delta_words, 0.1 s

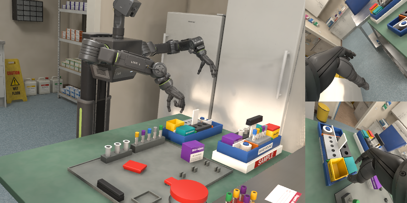R 140 410 1375, 1 100 0, 100 -1 -8, 26, tips 13 13 105, 13 65 105, 6 36 62, -8 34 55, -18 33 50. L 352 322 1892, 0 100 0, -82 0 57, 81, tips 13 10 103, 18 -89 104, 3 -90 105, -11 -90 102, -24 -88 86. Base. Camera 552, 2 27 96, 100 -9 0

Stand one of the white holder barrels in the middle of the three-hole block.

R left 51 down 12 near 55 cw 5 close 1t500500500i500500500m500500500r500500500l500500500 B500500500
